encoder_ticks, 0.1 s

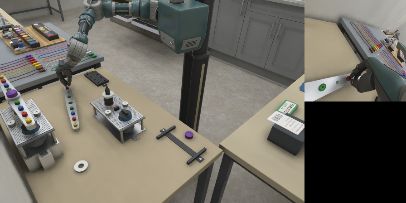R joints 92 30 -107 92 58 -89 115, 609 -125 844, -2 0 -100, 67 -74 -1, 0, tips 15 39 124, 24 52 125, 7 54 125, -10 42 61, -21 40 55. Torso joints 623. Base. Camera 666 937 1458, -36 -71 -60, -89 46 -1
3099,2388,830,3097,2702,1037,3351,0,15,39,124,24,52,125,7,54,125,-10,42,61,-21,40,55,623,0,0,2048

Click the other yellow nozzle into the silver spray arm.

3105,2443,833,3181,2702,999,3398,23,15,27,124,24,66,125,7,67,125,-10,40,65,-21,40,56,623,0,0,2048
